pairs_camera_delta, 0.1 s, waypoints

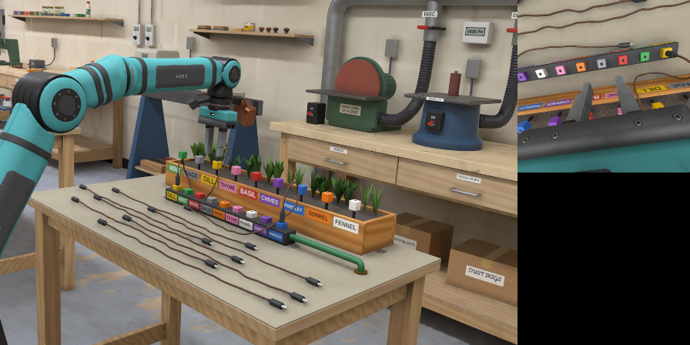R -128 -61 1685, -12 97 19, -74 -22 64, 36. Camera 505, 6 -97 -22

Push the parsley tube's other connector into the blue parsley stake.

position x=-37 y=+17 z=+59 rotation rx=-12.1 ry=-0.2 rz=+9.6
